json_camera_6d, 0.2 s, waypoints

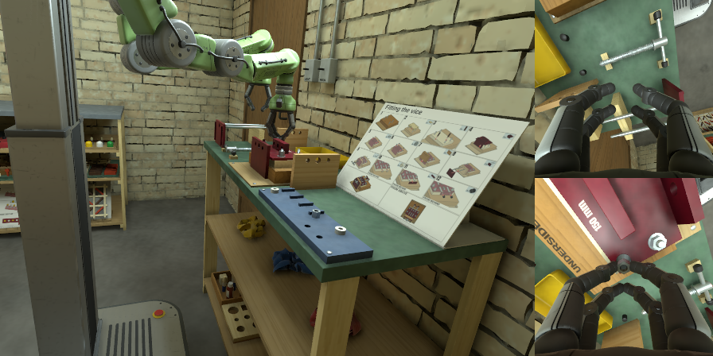R 46 -150 1174, -7 96 28, -98 -12 15, 12, tips 19 -14 146, 18 14 146, -18 4 147, -18 -6 146. L -40 -293 1345, -8 95 29, -100 -7 -4, 24, tips 18 20 146, 18 -20 147, -18 -20 147, -18 19 146. Base. Camera 1153, 8 -95 -29
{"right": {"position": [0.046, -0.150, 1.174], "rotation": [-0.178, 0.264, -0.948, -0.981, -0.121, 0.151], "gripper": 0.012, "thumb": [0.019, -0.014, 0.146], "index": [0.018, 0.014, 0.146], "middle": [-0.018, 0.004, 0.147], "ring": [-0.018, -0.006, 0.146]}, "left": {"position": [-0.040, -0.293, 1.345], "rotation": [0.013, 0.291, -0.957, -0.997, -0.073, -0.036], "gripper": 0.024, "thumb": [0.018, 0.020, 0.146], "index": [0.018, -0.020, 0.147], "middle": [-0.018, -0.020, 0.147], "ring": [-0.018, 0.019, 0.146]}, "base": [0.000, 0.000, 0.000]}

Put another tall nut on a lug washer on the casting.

{"right": {"position": [0.045, -0.144, 1.175], "rotation": [-0.178, 0.269, -0.947, -0.982, -0.115, 0.152], "gripper": 0.000, "thumb": [0.019, -0.002, 0.141], "index": [0.018, -0.001, 0.139], "middle": [-0.018, -0.013, 0.138], "ring": [-0.018, 0.011, 0.138]}, "left": {"position": [-0.040, -0.293, 1.345], "rotation": [0.013, 0.292, -0.956, -0.997, -0.073, -0.036], "gripper": 0.023, "thumb": [0.019, 0.020, 0.146], "index": [0.018, -0.020, 0.147], "middle": [-0.018, -0.020, 0.147], "ring": [-0.018, 0.019, 0.146]}, "base": [0.000, 0.000, 0.000]}
